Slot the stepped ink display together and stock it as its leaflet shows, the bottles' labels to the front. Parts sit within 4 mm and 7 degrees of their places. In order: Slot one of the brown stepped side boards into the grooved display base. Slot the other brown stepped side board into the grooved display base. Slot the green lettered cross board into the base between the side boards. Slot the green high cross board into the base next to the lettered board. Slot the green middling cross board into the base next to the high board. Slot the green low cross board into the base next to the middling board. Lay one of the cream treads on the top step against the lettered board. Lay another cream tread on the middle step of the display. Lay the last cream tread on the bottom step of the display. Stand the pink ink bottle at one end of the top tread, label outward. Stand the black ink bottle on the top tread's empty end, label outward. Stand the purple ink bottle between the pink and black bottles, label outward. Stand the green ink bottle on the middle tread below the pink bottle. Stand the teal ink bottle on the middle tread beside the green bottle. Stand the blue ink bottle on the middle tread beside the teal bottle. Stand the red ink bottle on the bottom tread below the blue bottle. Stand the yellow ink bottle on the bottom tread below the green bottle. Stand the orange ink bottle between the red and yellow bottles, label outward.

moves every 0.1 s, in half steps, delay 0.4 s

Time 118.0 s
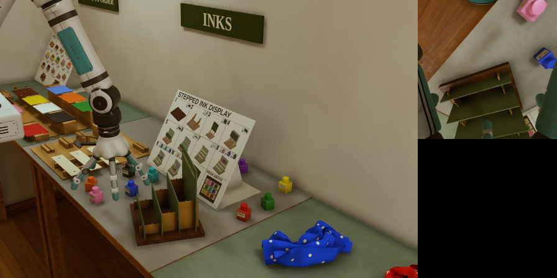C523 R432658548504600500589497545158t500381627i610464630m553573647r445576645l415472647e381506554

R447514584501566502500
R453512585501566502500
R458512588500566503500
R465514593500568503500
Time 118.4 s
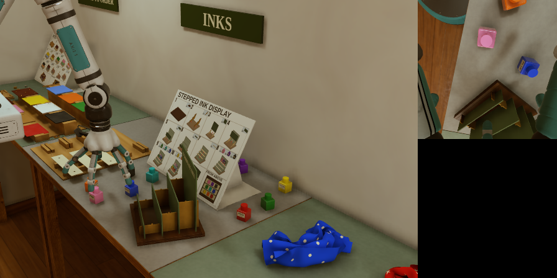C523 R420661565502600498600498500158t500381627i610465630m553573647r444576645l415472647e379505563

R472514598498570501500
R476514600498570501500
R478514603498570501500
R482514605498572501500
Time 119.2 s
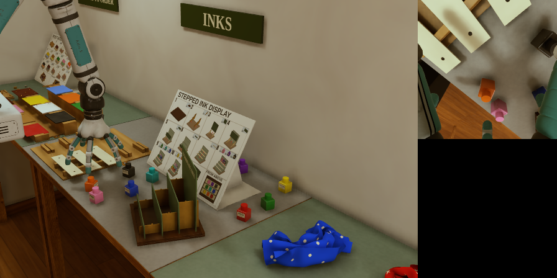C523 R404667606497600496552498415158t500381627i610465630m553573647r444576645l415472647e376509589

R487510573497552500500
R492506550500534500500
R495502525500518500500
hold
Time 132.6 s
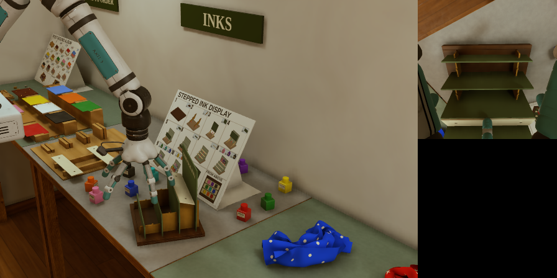C523 R453655536500600500564500577158t500381627i611464630m553573646r448572646l415472646e390514548

R499498498
hold
R496500501
R487504497
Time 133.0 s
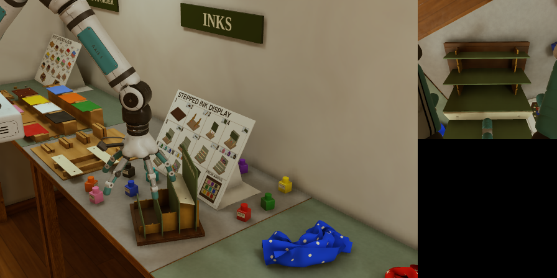C523 R454652536500600500564500577158t500381627i611464630m553573646r448572646l415472646e388512548

R482510494500498500500
R488516495
R497518500
R504512502
R508502504
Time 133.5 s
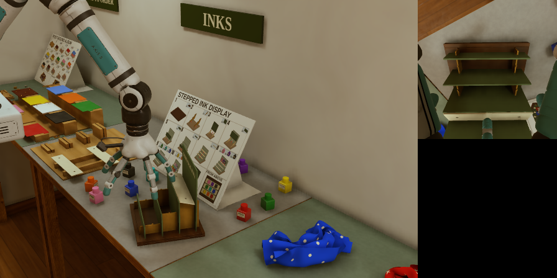C523 R453653536500600500564500577158t500381627i611464630m553573646r448572646l415472646e388512548

R508498504
R507498502
hold
R500496500
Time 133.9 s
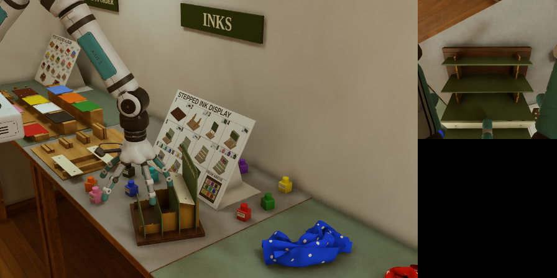C523 R452656536500600500563500577158t500381627i611464630m553573646r448572646l415472646e390514548

R496490498
R494484499
R497480500
R501480502
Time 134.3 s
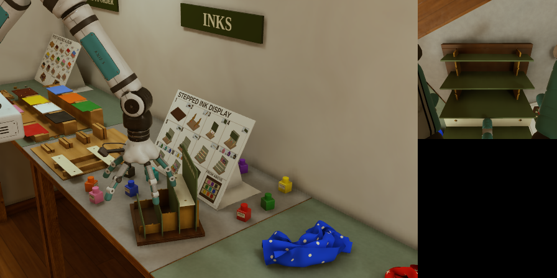C523 R454656536500600500563500577158t500381627i611464630m553573646r448572646l415472646e391514548

R501486502
R500494500
hold
hold
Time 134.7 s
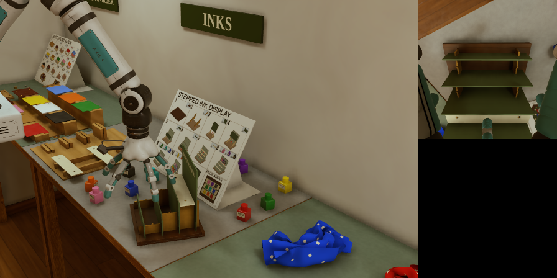C523 R454654536500600500563500577158t500381627i611464630m553573646r448572646l415472646e389513548

Rr497504498
hold
Rr498503499
hold
hold
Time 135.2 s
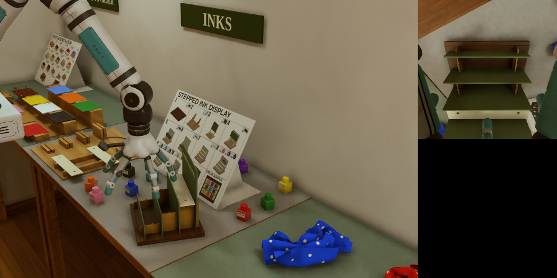C523 R454652536500600500563500577158t500381627i611464630m553573646r448572646l415472646e388512548

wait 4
R494488508500506500500
R490478519498514501500
R484482537498524501500
R479490553500534500500
R478498559500540500500
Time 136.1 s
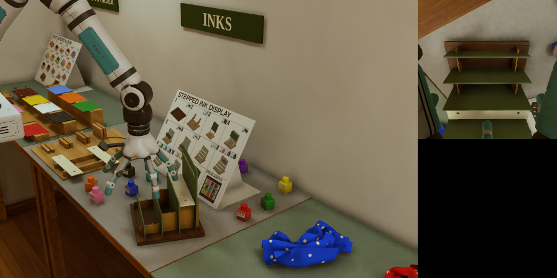C523 R454652536500600500563500577158t500381627i611464630m553573646r445576645l415472646e388512548

R477504560498542501500
R473510568498546501500
R471512578498552501500
R465514590498560501500
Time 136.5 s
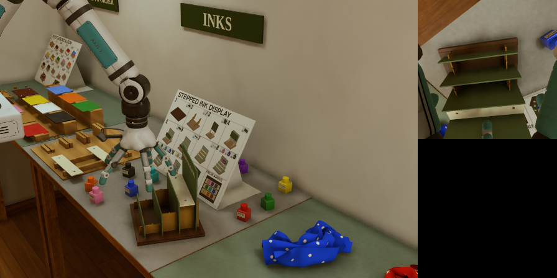C523 R451649544500600500576500565158t500381627i611464630m553573646r445576645l415472646e385510552

R463514597500566500500
R461516601500570500500
R460516603498572501500
R461516604497570500500
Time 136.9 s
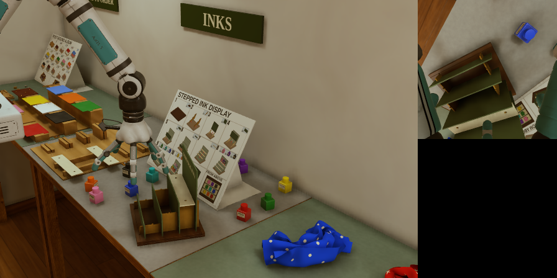C523 R446651559498600498594502535158t500381627i611464630m553573646r445576645l415472646e384508559

R461516604497570500500
R460516603497572500500
R461516601497572500500
R463516600499570498500
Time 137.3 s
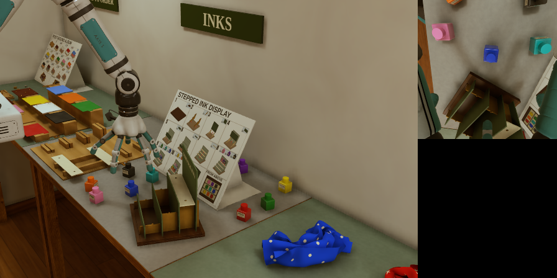C523 R438655581497600497599502484158t500381627i611464630m553573646r445576645l415472646e383508570

R461518601499570498500
R461516601497570500500
R463516600497570500500
R467514592497564500500
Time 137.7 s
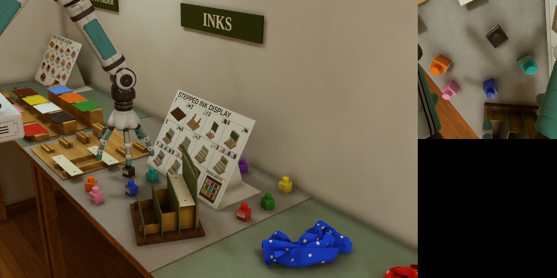C523 R429659604496600496577500436158t500381627i611464630m553573646r445576645l415472646e382511582

R469514582497558500500
R473512571499552498500
R477514563499546498500
R478518559497542500500
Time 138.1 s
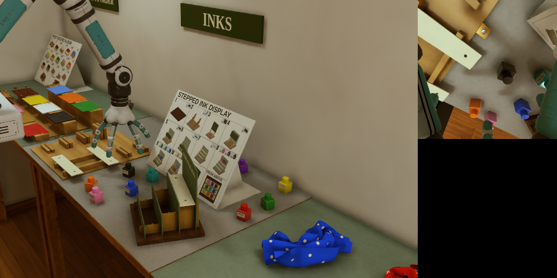C523 R421663626495600495534497406158t500381627i611464630m553573646r445576645l415472646e380515595

R479522553497538500500
R485524538499526498500
R491524520502514499500
R497514505502506499500
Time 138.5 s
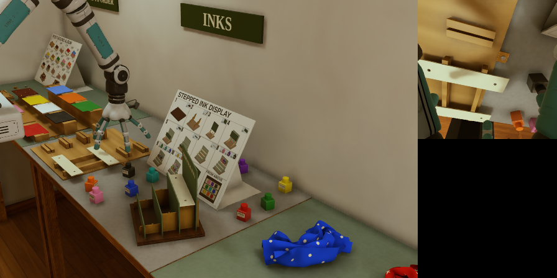C523 R415666643494600495495494400158t500381627i611464630m553573646r445576645l415472646e378520605

hold
R500498497
hold
hold
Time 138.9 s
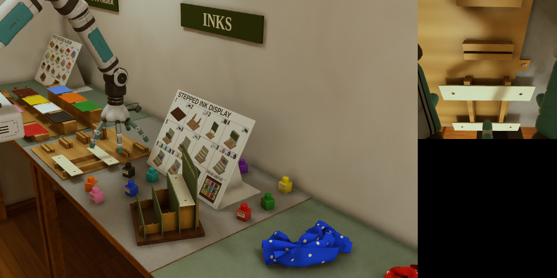C523 R411672652493600494474493404158t500381627i611464630m553573646r445576645l415472646e378525612

hold
hold
R501498494
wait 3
R500508497
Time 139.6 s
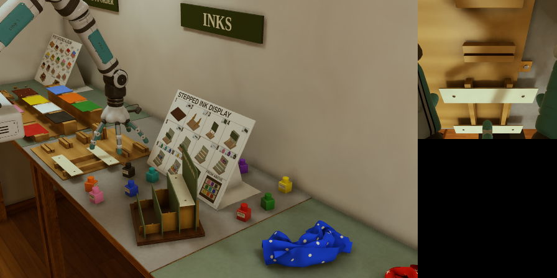C523 R411672653493600495473493404158t500381627i611464630m553573646r445576645l415472646e378526612

R500522497
R500534497
R499540498
R497534497
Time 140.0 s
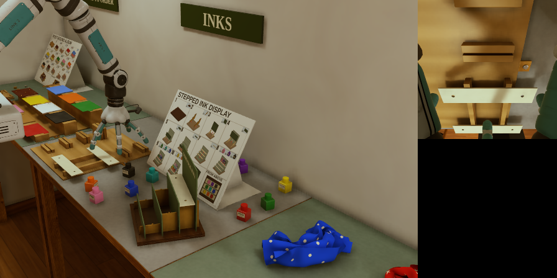C523 R412672652493600495474493404158t500381627i611464630m553573646r445576645l415472646e378526612

R499524496
R500512497
hold
hold
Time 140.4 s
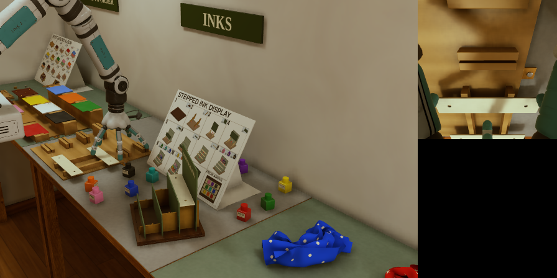C523 R412679652493600494474493404158t500381627i611464630m553573646r445576645l415472646e381530614

hold
Rr502498500
hold
Rr502497500
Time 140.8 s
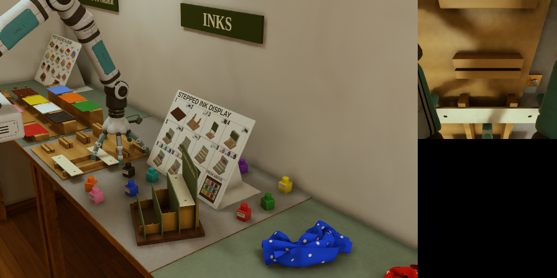C523 R412683652493600495474493404158t500381627i611464630m553573646r445576645l415472646e382533616

Rr503496501
Rr503495501
Rr503495501
Rr503495501
Rr504495501l500501500
Rm499500500r504494501
Rr505494501l499502500
Rm497501500r505492501l498503500
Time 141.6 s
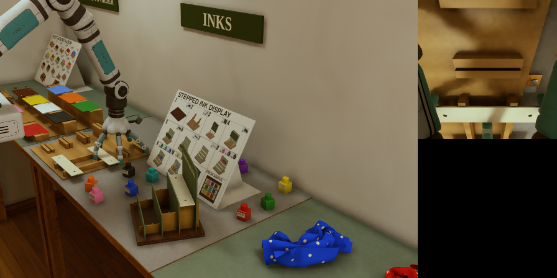C523 R412683652493600495474493404158t500382627i611464630m553573647r450569646l415472646e382533616

Rm497502500r506491502l497504500
R500496497m496504500r508489503
R500486497m496505500r509488503l497505500
R499474498
